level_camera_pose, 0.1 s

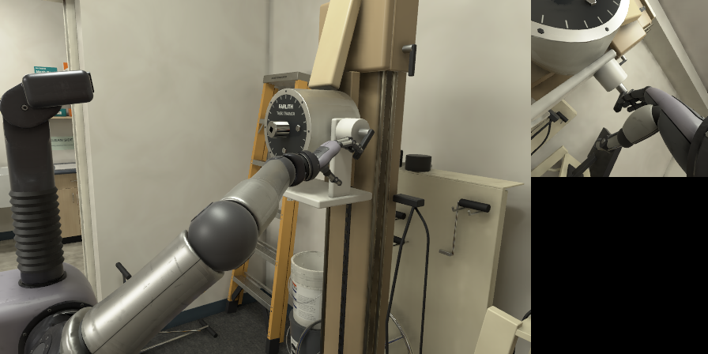R 190 132 865, 74 49 47, 41 -87 26, 72, tips 12 -3 104, 18 81 105, 3 82 104, -10 82 102. Camera 1556, 0 18 98, 100 -1 0
R547533466574549547541413526072t500500500i500500500m500500500r500500500

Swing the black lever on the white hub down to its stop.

R552537469575546548538411525071i500501500m500497500
